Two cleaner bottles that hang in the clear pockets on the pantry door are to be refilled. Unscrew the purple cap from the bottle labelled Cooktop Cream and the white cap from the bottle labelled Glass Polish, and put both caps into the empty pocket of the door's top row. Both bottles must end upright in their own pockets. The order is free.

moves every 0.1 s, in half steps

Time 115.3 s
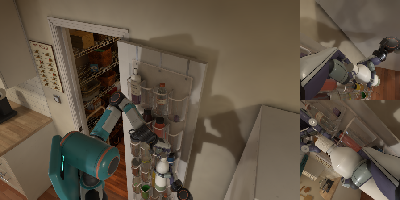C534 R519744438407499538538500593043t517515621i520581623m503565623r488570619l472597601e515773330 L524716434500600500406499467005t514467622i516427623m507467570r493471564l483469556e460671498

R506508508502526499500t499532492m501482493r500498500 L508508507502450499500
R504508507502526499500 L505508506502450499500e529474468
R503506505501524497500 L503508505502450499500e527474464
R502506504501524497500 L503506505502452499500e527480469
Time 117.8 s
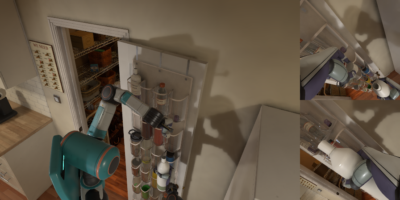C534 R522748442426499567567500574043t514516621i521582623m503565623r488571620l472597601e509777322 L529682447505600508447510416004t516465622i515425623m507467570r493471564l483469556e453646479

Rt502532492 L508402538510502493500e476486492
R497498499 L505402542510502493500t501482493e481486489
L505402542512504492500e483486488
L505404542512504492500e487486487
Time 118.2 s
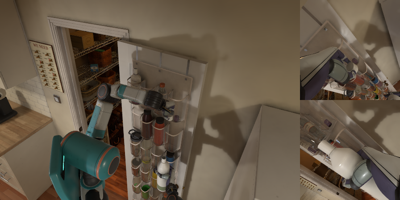C534 R522748442426499567567500574043t514516621i521582623m503565623r488571620l472597601e509777322 L531660457511598516446519418004t516465622i515425623m507467570r493471564l483469556e449642477

L506404539512502492500e491486482
L509406545510502493500e496486482
L519418555508502494500e504492485
L530440568508502494500
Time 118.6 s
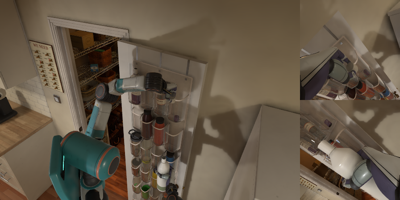C534 R522748442426499567567500574043t514516621i521582623m503565623r488571620l472597601e509777322 L533642465515596522445526421004t516465622i515425623m507467570r493471564l483469556e449640473

Rt503532492m502481492r500497500 L547478580505502497500
L554508580500500500500
L547518568498500501500
L532516547
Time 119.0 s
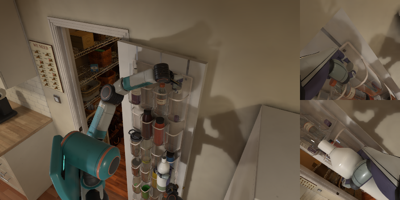C534 R522748442426499567567500574043t515515621i521582623m503565623r488571620l472597601e509777322 L543638482516596523445528421004t516465622i515425623m507467570r493471564l483469556e455643475

Rr500498500 L513508521
L501502502500500500500
hold
hold
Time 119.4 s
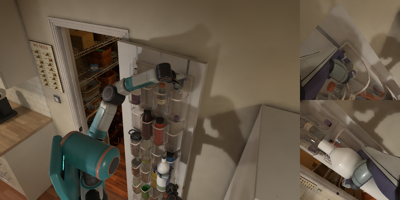C534 R522748442426499567567500574043t515515621i521582623m503565623r488572620l472597601e509777322 L545640487516596523445528422004t516465622i515425623m507467570r493471564l483469556e456644476

hold
L501518506495500503500
L502536508489500505500
L505544511488500508500t500482492
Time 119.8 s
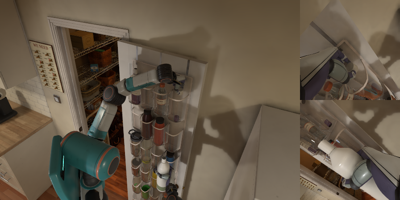C534 R522748442426499567567500574043t515515621i521582623m503565623r488572620l472597601e509777322 L546644487514597519444523421004t516465622i515425623m507467570r493471564l483469556e457646477

L509544513489500510500
L508542512488500508500
L503538505490500507500
L498532501490500507500
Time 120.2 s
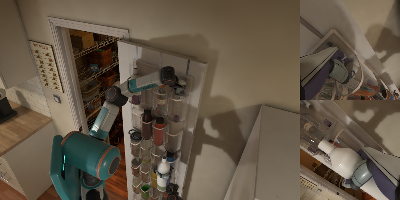C534 R522748442426499567567500574043t515515621i521582623m503565623r488572620l472597601e509777322 L548653489507599511443513419004t514464621i515424623m507467570r493471564l483469556e459650481

L498528501490500507500
L500528500492500506500
L502530499492500506500t504483493
L500530500491500504500
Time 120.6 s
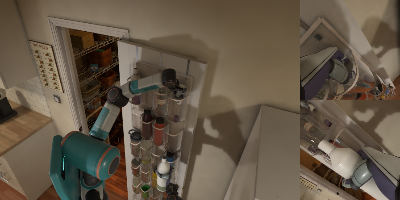C534 R522748442426499567567500574043t515515621i521582623m503565623r488572620l472597601e509777322 L548660489502600504442505418004t514464621i515424623m507467570r493471564l483469556e460653483

L497530499493500504500e496506511
L497530499
L498528501496500502500
L500528500496500504500
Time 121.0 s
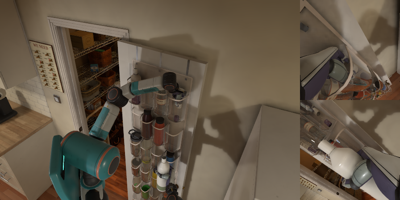C534 R522748442426499567567500574043t515515621i521582623m503565623r488572620l472597601e509777322 L547667489500600500442500418004t515465621i515424623m507467570r493471564l483469556e460655486

L499526498496500504500
L498522496495500503500
L496518497495500503500
L496516497496500504500
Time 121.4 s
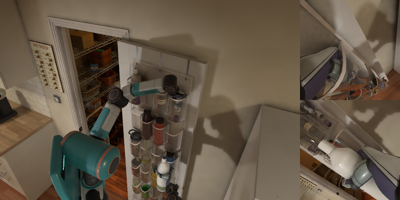C534 R522748442426499567567500574043t515515621i521582623m503565623r488572620l472597601e509777322 L547672489497600496442495418004t515465621i515424623m507467570r493471564l483469556e460657488

L499514498494500505500
L499512498493500504500
L498510496495500503500
L496510497496500504500
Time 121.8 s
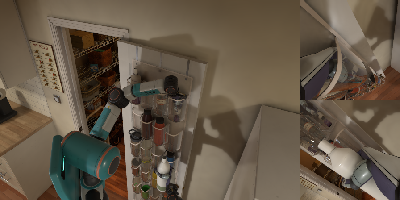C534 R522748442426499567567500574043t515515621i521582623m503565623r488572620l472597601e509777322 L547675488495600492443490419004t515465621i515424623m507467570r493471564l483469556e461658489

L496508497496500504500
L496508497495500503500t502482492
L498508496495500503500
L497508499496500504500
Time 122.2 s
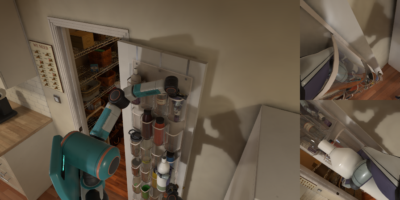C534 R522748442426499567567500574043t515515621i521582623m503565623r488572620l472597601e509777322 L546678488492599488443485419004t515465621i515424623m507467570r493471564l483469556e461659489

L497506499
L499504498498500501500
hold
R497498499
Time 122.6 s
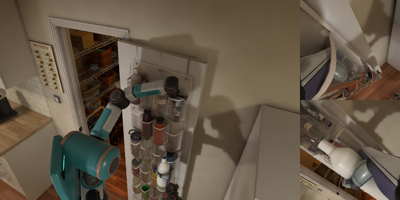C534 R522748442426499567567500574043t515515621i521582623m503565623r488572620l472597601e509777322 L546679488490599486443483419004t515464621i515424623m507467570r493471564l483469556e461660489

L497498499
L502500499t499500500i499495500r500499500l502500500
Ri499484499m502481492r499498500 Lt499500500i499494500r500500499
Lt501500500i498493500r500500499
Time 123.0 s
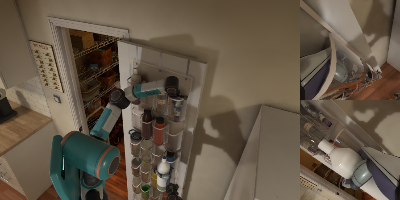C534 R522748442426499567567500574043t515516621i520581623m503565623r487572620l472597601e509777322 L546679487490599486443483419006t515465621i515420623m507467570r493471564l484469556e462660489

Lt501500500i499492499
Rt502531493r500499499 Li500494499r499500500
Li503496500
Li503499500
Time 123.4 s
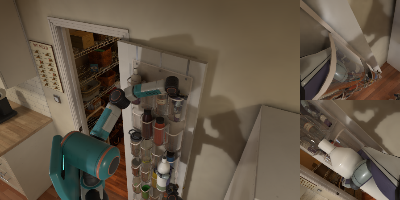C534 R522748442426499567567500574042t515515621i520580623m504565623r487572620l472597601e509777322 L546679487490599486443483419010t515465621i515412622m507467570r493471565l484469556e462660489

Rr500495499 Li503500501r500500499
Li503501501
hold
Li503500500
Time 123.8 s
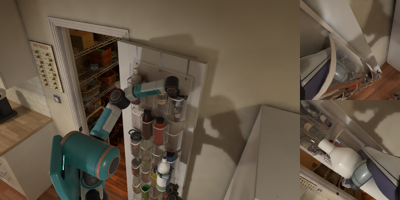C534 R522748442426499567567500574042t516515621i520580623m504565623r487571620l472597601e509777322 L546679487490599486443483419010t516465621i519413623m507467570r493471565l484469556e462660489

Li502499500
hold
hold
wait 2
L496498500
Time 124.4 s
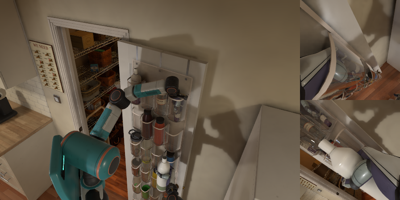C534 R522748442426499567567500574042t516515621i520580623m504565623r487571620l472597601e509777322 L546679487490599486443483419010t516465621i521412623m507467570r493471565l484469556e462660489

hold
hold
Rt500532493r500497500
hold
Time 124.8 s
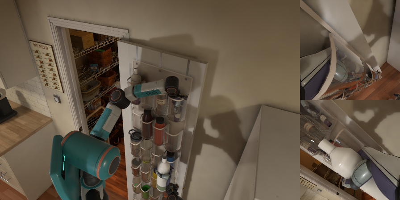C534 R522748442426499567567500574042t516515621i520580623m504565623r487571620l472597601e509777322 L546679487490599486443483420010t516465621i521412623m507467570r493471565l484469556e462660489

L497492499504500498500
L500482504508500494500
Rt501532492r500498500 L501474506510500493500e489484492
L500470504512500492500
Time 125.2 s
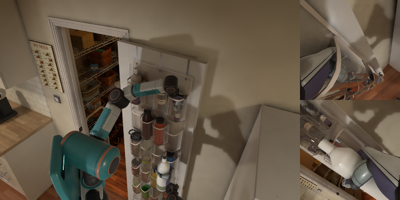C534 R522748442426499567567500574042t515515621i520580623m504565623r487571620l472597601e509777322 L547675488494599491443489419010t516465621i521412623m507467570r493471565l484469556e460658489

L501464502512500492500
L501456502512500492500
L503446501513500491500
L502434499513500489500i501497500
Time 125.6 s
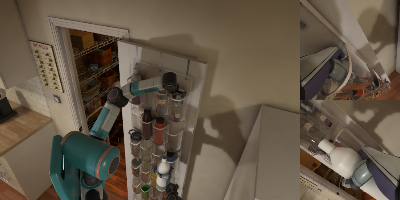C534 R522748442426499567567500574042t515516621i520580623m504565623r487572620l472597601e509777322 L547666489500600501442500418009t516465621i521414623m507467570r493471565l484469556e460654485

L498426496516500487500i501497500
L496420496521500485500i501497500e489468470
L488416486523500484500i501497499e482466469
L477412471523500484500i500499500e477466471
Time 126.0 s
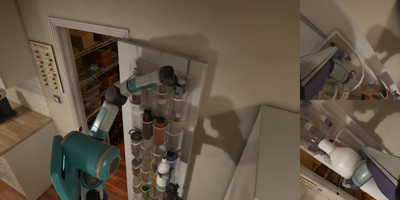C534 R522748442426499567567500574042t515516621i520580623m504565623r487572620l472597601e509777322 L547651489509599513443516419011t516465621i522411623m507467570r493471565l484469556e458648479

L468428458521500485500i499500500
L462458447514500488500i499501500
L467484456508500494500
L484494481i500502500
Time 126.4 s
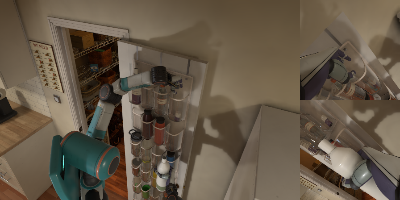C534 R522748442426499567567500574042t515516621i520580623m504565623r487572620l472597601e509777322 L541638480519595526445532423011t516465621i521411623m507467570r493471565l484469556e452643476

hold
Rt500531493i501486500
hold
Li500501500
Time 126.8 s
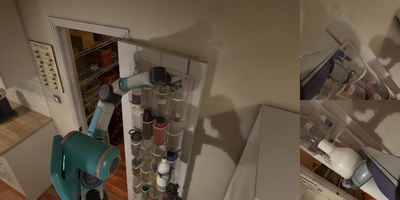C534 R522748442426499567567500574044t515515621i521582623m504565623r487572620l472597601e509777322 L540638479519595527445533423010t516465621i521412623m507467570r493471565l484469556e452643476

hold
L499498498
R497498499 L496498497i500501500
hold
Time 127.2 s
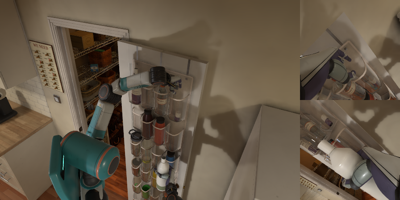C534 R521748442426499567567500574044t514515621i521583623m504565623r487572620l472597601e509777322 L539637479519595527446533423009t516465621i521414623m507467570r493471565l484469556e452643476

R504500498 L504500498i500501500
Li500501500
Ll500499500
Lt499504501i500498500m500500505
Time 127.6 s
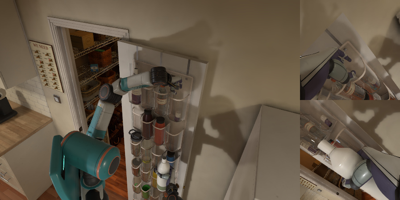C534 R522748442426499567567500574044t514515621i521583623m504565623r487572620l472597601e509777322 L540637478519595527445533423009t516465621i521415623m507467570r493471564l484469556e452643476

Lt499518503i501491499m499494524r499500502l500500502
Lt499533503i502487498m498470546r499501505l501501504
Rt502532492i499483499m501482492r501498499 Lt500536500i503485497m499440546r499499509l500500509
Lt501526498m501437528l499500510
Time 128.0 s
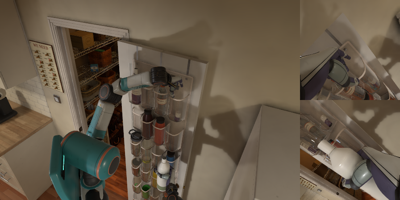C534 R522748442426499567567500574043t514515621i521582623m504565623r487572620l472597601e509777322 L540637478519595527445533423058t514494625i523402621m505440616r492471570l484470560e452643476

Li501494498m502463508l499498510
Rt502531493m501481492r500495499 Lt500508498m501480499r500499503l499498506
Lm500491499r500499503
R496496502 L496498500499500498500t500501499i500502500m500500499l499499503
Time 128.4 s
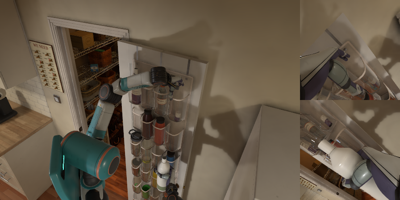C534 R522748442426499567567500574042t515516621i520580623m503565623r487571619l472597601e509777322 L540637478519595527445533423093t515509622i524396619m506397623r492469577l482468568e452643476

R492482506 L487496496489504492500t500496500i500505502m500508500
R487466509500498500500 L477492489477510485500t500492500i500508502m500511500l500500502
R482452513 L470490488468514480500t500490500i500509502m500511500e462516539
R479442517499496498500 L467490487462518477500t500489500i500507502m500511500e458522546
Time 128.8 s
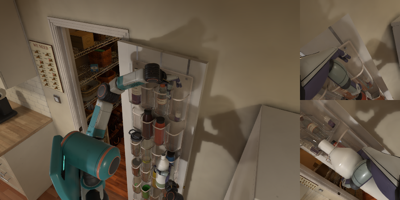C534 R520741444425498566566500575042t515515621i520580623m503565623r487571619l472597601e512775323 L537636476530595511443526422081t515502622i524404621m506408623r492469578l482468571e447645482

R478438518 L466488486461518475500t500489500i500507502m500511500
R478436518500496500500e537468520 L467490483461518475500t500489500i500508501m500505500
R479436517 L470492484461518475500t500491500i500508501m500505500
R480436519500496500500 L470494486462516477500t500493500
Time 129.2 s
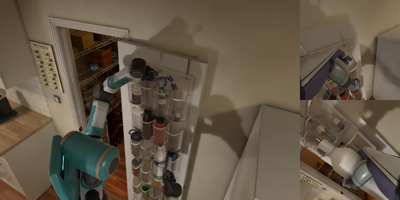C534 R515727448423499564564500577042t515515621i520580623m503565623r487571619l472597601e520768328 L530634471547585478436515424058t515489622i524414623m506417623r492469578l482468571e438653493

R480438519500496500500 L469492487460516478500t500498500i500505500
R478436518500496500500 L468492485459518476500t500501500i500503500
R477436516 L469494482461518475500t499500500
R479436517500498500500 L470494481462518477500t500501500i500499500m500501500e464552536
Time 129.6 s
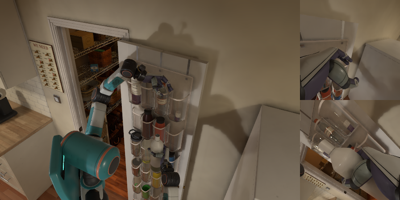C534 R511713452422499562562500578042t515515621i520580623m503565623r487571619l472597601e526761335 L524632466556564448429506430053t515487622i524418623m506419623r492469578l482468571e431664502

R481436516500496500500 L473494482462518477500t500494499i500502500m500504499r500500498l501500499e464552531
R481438516 L471498483461518475500t500499500i500501500m500501500r499500500l501500500e464560531
R479438517500498500500 L462514490461518475500t500497500i500499500m500501500
R478436518500496500500 L450532503463518476500t500492499i500503500m500504499r500501497l501500498
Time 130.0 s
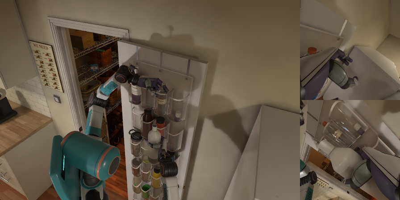C534 R506700456420499560560500580042t515515621i520580623m503565623r487571619l472597601e531753344 L517631462557534425420500439049t515484622i524419623m506421623r491469578l482468570e422678510

R478436518e521452532 L439554517467516479500t500501500i500501500m500499500r500499500l500499501
R478436518502498499500e526436521 L435570526473514482500t500499500i499500500m500500499r500500499l500499500
R480440514502496499500e527432513 L436576530478512487500t500505501i500499500m500496501r500500501l500499502
R483446511e524432508 L445576523481510489500
